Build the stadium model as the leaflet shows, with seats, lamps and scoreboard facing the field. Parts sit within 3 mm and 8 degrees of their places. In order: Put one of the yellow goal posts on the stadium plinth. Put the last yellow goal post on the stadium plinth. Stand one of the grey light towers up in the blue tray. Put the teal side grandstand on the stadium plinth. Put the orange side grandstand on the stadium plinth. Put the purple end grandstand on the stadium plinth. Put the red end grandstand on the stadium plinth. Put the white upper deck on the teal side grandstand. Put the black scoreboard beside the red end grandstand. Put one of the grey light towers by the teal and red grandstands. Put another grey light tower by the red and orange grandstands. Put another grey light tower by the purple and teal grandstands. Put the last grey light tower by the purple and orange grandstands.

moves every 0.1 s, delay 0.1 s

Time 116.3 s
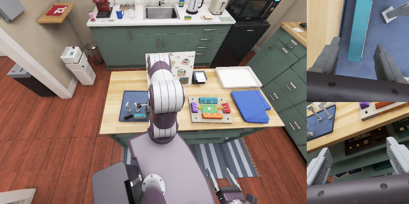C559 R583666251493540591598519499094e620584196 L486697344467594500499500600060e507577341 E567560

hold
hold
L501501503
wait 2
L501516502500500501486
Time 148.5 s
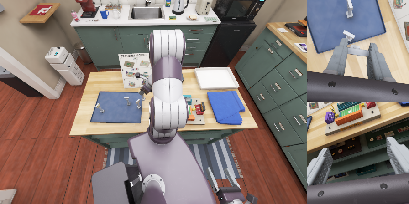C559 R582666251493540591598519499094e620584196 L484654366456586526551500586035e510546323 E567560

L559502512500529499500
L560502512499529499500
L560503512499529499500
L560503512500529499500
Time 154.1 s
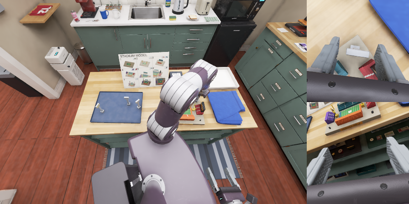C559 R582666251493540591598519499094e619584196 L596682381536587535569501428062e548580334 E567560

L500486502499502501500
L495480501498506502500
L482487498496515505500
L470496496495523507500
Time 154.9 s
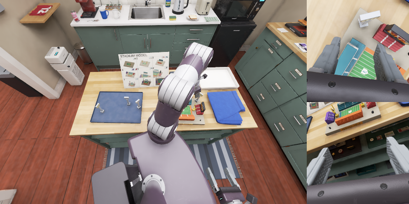C559 R582666251493540591598519499094e619584196 L578676377534593512530501405059e541567341 E567560

L460503494498528510500
L459503495498528510500
L459502496499528510500
L459503497501528510500
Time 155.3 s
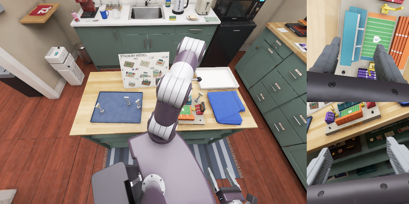C559 R582666251493540591598520499094e619584196 L561676374523597499490501400059e534564345 E567560

L459502497502529510500
L459502497503529510497
L459502498504528510500
L460502498505528509500
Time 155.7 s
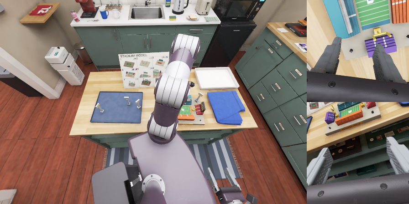C559 R582666251493540591598520499094e619584196 L543676372509600497451501413056e529562345 E567560

L460502499505528508500
L460502499506528508500
L460502500507528507500
L461501500508528506497
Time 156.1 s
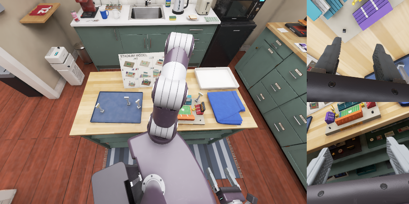C559 R582666251493540591598519499094e619584196 L526676370498600504420501440056e523559343 E567560

L461501500508528506497
L462501500509528505500
L463501500509528503500
L463500500509528502500
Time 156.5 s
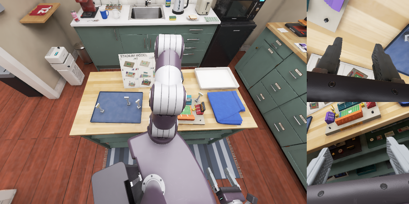C559 R582666251493540591598520499094e619584196 L510676370496598519403501476053e514557338 E567560

L463500501509527502500
L464500501510527501500
L465500501510528499500
L465500500509528498497
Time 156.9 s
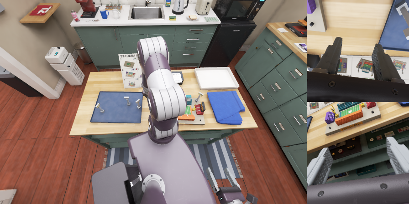C559 R582666251493540591598520499094e620584196 L494675369506595532401500516053e501557334 E567560

L465500500509527498500
L466501499509526497500
L467501498508526496500
L472505497506523496500
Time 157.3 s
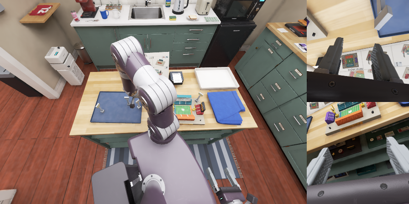C559 R583666251493540591598520499094e620584196 L480675368524589538416499554050e482559334 E567560

L480514498504516497500
L489518500502509498500
L496513501
hold
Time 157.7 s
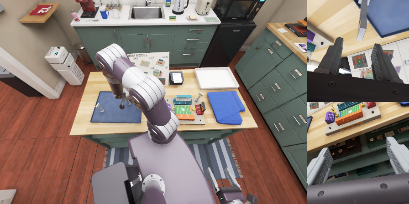C559 R583666251493540591598519499094e620584196 L472679367536586537429500571050e468565335 E567560

hold
hold
L500502502500500500500
L500503502500500500490
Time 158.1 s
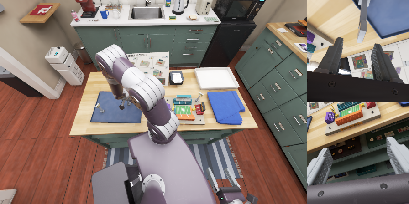C559 R583666251493540591598519499094e620584196 L472679366536586537429499570050e467566335 E567560

L499512502
L498525502
L498535501499500500500
L499539501
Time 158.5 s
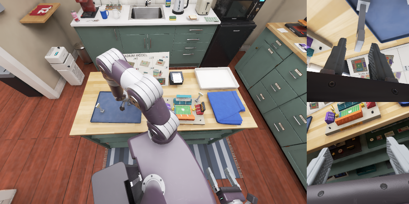C559 R583666251493540591598519499094e620584197 L471686367536586537429500571040e466570336 E567560

L500535501
L500526501
L500515501
L501507501
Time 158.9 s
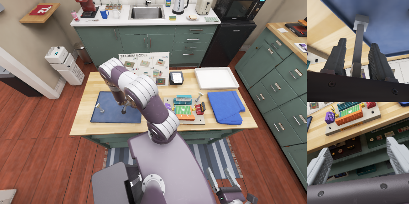C559 R583666251493540591598519499094e620584196 L471698366536586536429500571040e462582339 E567560

hold
hold
hold
L500502502500500500460
hold
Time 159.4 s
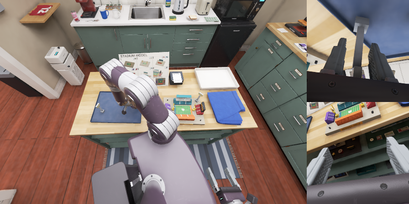C559 R583666251493540591598519499094e620584196 L471699366536586536429500571040e462584340 E567560

hold
hold
L500496501
L500483502
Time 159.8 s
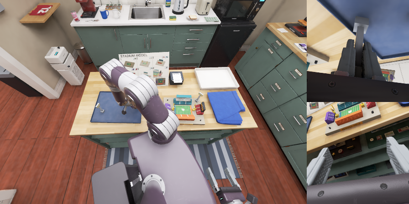C559 R583666251493540591598519499094e620584196 L471699367536586536429500571015e462584339 E567560

L501470501
L505458501
L515456498
L531466494
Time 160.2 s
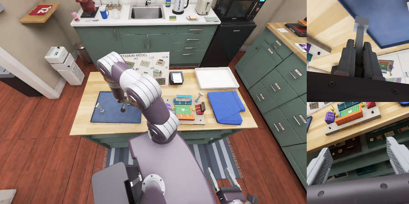C559 R583666251493540591598519499094e620584196 L472686366535586537429499570015e465572337 E567560

L545480491
L554491490
L557497489
L558499488499501500500
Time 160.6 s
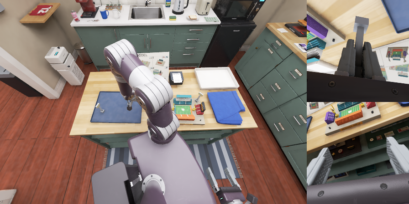C559 R583666251493540591598519499094e620584197 L488676362535586537429499570015e478560334 E567560

L557500487
Re497499479 L557500487e539491480
Re498499479 L557500488500501499500e539492483
L557500487e538491491
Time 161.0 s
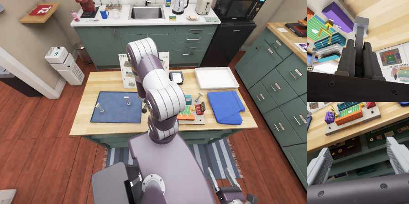C559 R583666251493540591598519499094e620583196 L512674357534587536429499570015e496558332 E567560

L556500488e540491496
Re496500478 L555501487e544492497
L555500488500502499500e547492488
L555500489500502500500e546491477
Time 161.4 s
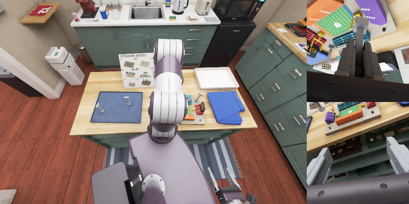C559 R582666251493540591598520499094e620585196 L536674351535587536429499571015e516557332 E567560

L555500488e542492469
L555499488e537492466
L556499488e532492466
L557500488e529494467
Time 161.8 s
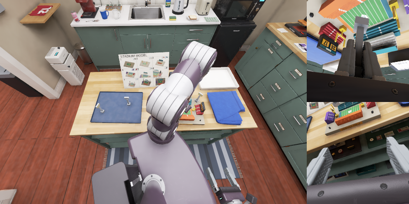C559 R582667251493540591598519499094e620585196 L559673345535586536430499571015e536557324 E567560

L557500489500501499500e527495470
L557501489
L553509488
L543526490499501499500
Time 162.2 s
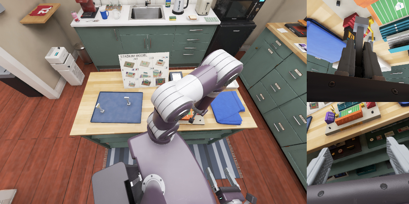C559 R582667251493540591598519499094e620585196 L582673340536586536430499572015e550558316 E567560

L529538494
L514540498
L504532500
L500518501
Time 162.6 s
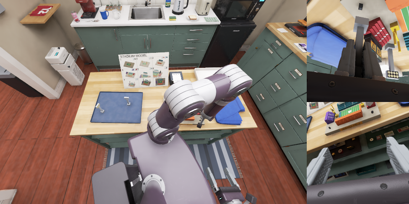C559 R582667251493540591598519499094e619585197 L595685337536586535431499572015e562570315 E567560

hold
hold
hold
hold
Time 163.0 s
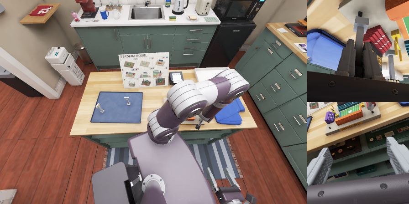C559 R582667251493540591598519499094e620585196 L595689336537586535431500572015e564574315 E567560

hold
hold
L501503501
hold
hold
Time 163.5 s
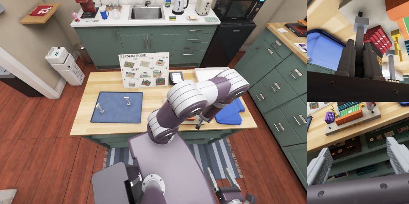C559 R582667251493540591598519499094e620585196 L595689336537586535431500572015e564574315 E567560

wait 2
L502504501499500500500
L502507500
L502508500
L501508501
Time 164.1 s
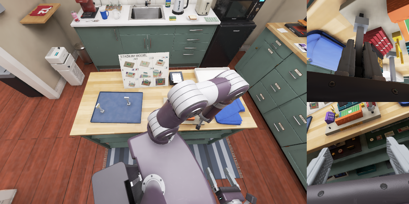C559 R582667251493540591598519499094e620585196 L595691336537586535431500572015e564575315 E567560

L501507501
L501507502
L500507502
L500508502
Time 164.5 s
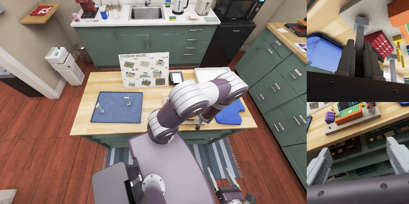C559 R582667251493540591598519499094e620585196 L595693336537586535431500572015e565577315 E567560

L501508501
L501508501
L501507502
L500507502
